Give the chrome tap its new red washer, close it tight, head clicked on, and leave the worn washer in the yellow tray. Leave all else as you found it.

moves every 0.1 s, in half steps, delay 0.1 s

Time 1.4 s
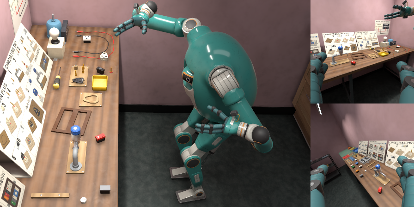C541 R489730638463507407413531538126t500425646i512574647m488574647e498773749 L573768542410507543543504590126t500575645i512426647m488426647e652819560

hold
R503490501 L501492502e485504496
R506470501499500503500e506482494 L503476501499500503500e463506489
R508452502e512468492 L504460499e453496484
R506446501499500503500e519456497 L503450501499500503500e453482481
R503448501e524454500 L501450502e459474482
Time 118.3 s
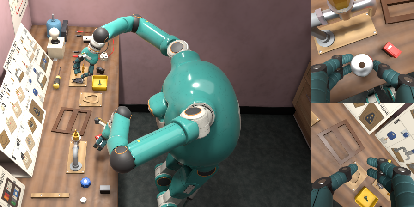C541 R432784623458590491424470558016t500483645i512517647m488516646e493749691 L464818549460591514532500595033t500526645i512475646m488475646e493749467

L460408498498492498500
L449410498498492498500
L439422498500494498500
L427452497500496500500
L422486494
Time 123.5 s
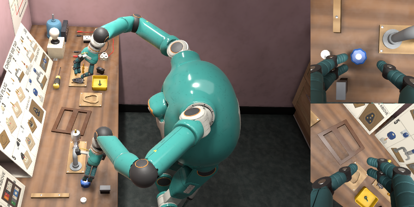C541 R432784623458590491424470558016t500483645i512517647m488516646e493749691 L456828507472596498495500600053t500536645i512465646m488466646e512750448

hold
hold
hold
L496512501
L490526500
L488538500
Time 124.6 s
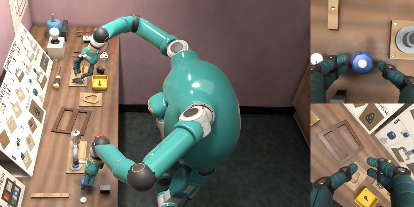C541 R432784623458590491424470558016t500483645i512517647m488516646e493749691 L454839506472596498494500600053t500536645i512465646m488466646e509756450

hold
hold
Lt500492500i500508500m500508500
Lt500488500i500512500m500512500
Lt500488500i500512500
Lt500496499i500503499m500503499
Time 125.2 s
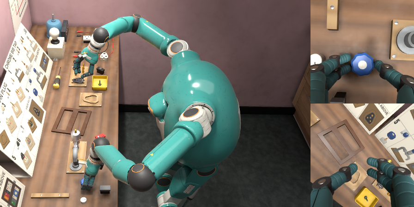C541 R432784623458590491424470558016t500483645i512517647m488516646e493749691 L453840506472596498494500600037t500528646i512474647m488474647e509756450

Lt500489497i500507498m500508498
Lt500479492i500515495m500515495
Lt500474490i500519494m500520494
Li500519494
Lt500475490i500521493m500521493
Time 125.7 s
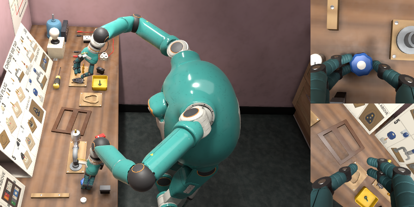C541 R432784623458590491424470558016t500483645i512517647m488516646e493749691 L453840506472596498494500600034t500526645i512475646m488475646e509756450

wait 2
L500486500
L500466500
L500438502e505460497
L498418508
L491412525500508498500
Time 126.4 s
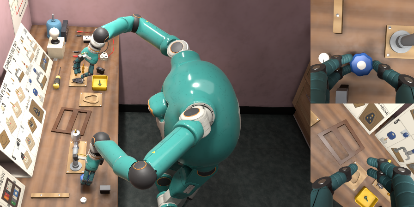C541 R432784623458590491424470558016t500483645i512517647m488516646e493749691 L453827507472596498494500600034t500526645i512475646m488475646e510749449

L485416542500516498500
L479420555500520500500
L475424564500522500500
L474428568500524500500
L473432570500524500500
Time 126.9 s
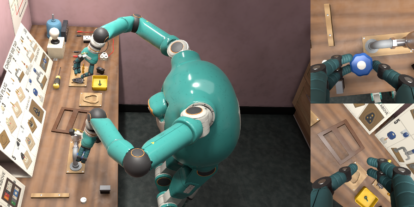C541 R432784623458590491424470558016t500483645i512517647m488516646e493749691 L448806522472596503512500599034t500526645i512475646m488475646e503741456

L472438576500522500500e454472554
L469450579500518498500
L469472581500510500500
L472494576
L478508559
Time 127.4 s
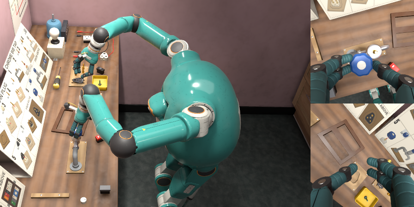C541 R432784623458590491424470558016t500483645i512517647m488516646e493749691 L440796543473596506525500597034t500526645i512475646m488475646e490737473

L487514534502500500500
L495510515
hold
hold
hold
L500508500t500466484i500528490m500528489
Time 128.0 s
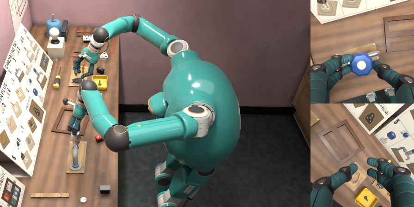C541 R432784623458590491424470558016t500483645i512517647m488516646e493749691 L438798548473596507525500597034t500526645i512475646m488475646e488739477

L500514502t500464482i500529489m500530488
L500518502i500530489
L500518500i500529489
L500514500
L500512500
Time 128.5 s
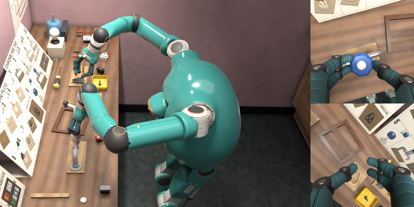C541 R432784623458590491424470558016t500483645i512517647m488516646e493749691 L438802548473596507525500597033t500525645i512475646m488475646e487741477

L500514500
L500520500
L500526500t500466483m500529489
L500530498
Lt500465482
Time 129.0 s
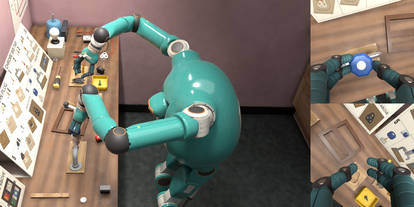C541 R432784623458590491424470558016t500483645i512517647m488516646e493749691 L438803548472596507525500597033t500525644i512475646m488475646e487742477

L500526498
L500518498t500464482m500530489
L500510498t500464481i500530488
L500502498m500530488
L500496498
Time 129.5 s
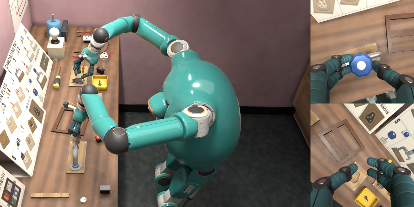C541 R432785623458590491424470558016t500483645i512517647m488516646e493749691 L438803548473596507525500597033t500525644i512475646m488475646e487742477

hold
hold
hold
hold
hold
L500500500
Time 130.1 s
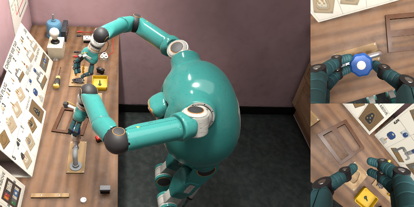C541 R432784623458590491424470558016t500483645i512517647m488516646e493749691 L438803548473596507525500597033t500525644i512475646m488475646e487742477

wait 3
Lt500468485i500526490m500526490
Lt500486495i500511497m500511497
Lt500501500i500499500m500499500
Lt500502500i500498500m500498500
Lt500502500i500497500m500497500
Lt500503500i500497500m500497500
Lt500508500i500492500m500491500
Lt500509500
Lt500506501m500494500
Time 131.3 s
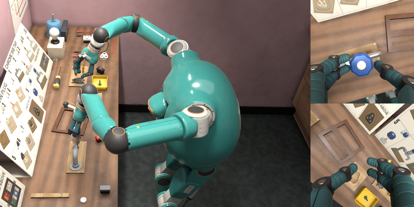C541 R432784623458590491424470558016t500483645i512517647m488516646e493749691 L438803548473596507525500597050t500534644i512467646m488466646e487742477

Lt500503501
L500500500
L504488499
L507470495
L510454484500498502500
L513446468500494502500
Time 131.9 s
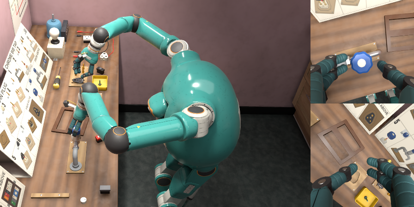C541 R432784623458590491424470558016t500483645i512517647m488516646e493749691 L439798547473596507525500597055t500537645i512465646m488464646e489739475

L512446443501488504500
L506450420501482506500
L504454409500480508500
L504456409500480508500
L504456409500478508500
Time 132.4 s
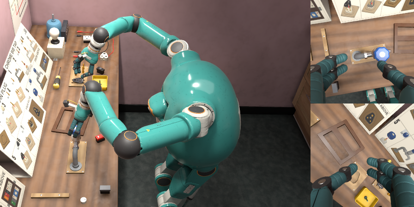C541 R432784623458590491424470558016t500483645i512517647m488516646e493749691 L441785528466594504511500599055t500537645i512465646m488464646e501732461

L502456409500478508500
L502456411498480508500
L503458415498482508500e557478463
L504468433501486506500
L503478456501490504500
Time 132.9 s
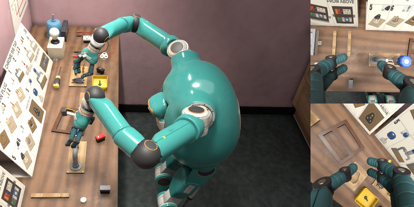C541 R432784623458590491424470558016t500483645i512517647m488516646e493749691 L441773505459591497493500600055t500537645i512465646m488464646e515727450

L501490476500494502500
L498496491
hold
hold
hold
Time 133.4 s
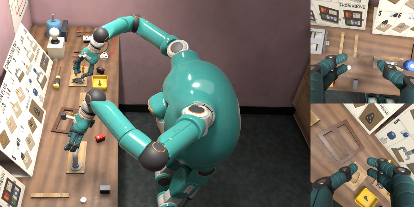C541 R432784623458590491424470558016t500483645i512517647m488516646e493749691 L441771500458591496489500599055t500537645i512465646m488464646e517727449

hold
hold
hold
hold
hold
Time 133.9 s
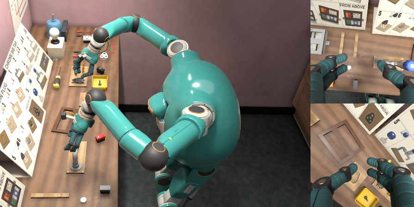C541 R432784623458590491424470558016t500483645i512517647m488516646e493749691 L441771500458591496489500599055t500537645i512465646m488464646e517727449

hold
hold
hold
hold
hold
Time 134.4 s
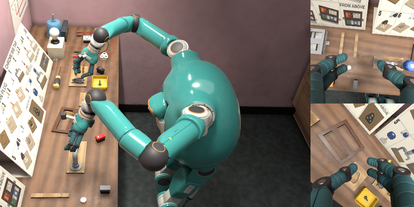C541 R432784623458590491424470558016t500483645i512517647m488516646e493749691 L441771500458591496489500599055t500537645i512465646m488464646e517727449

done
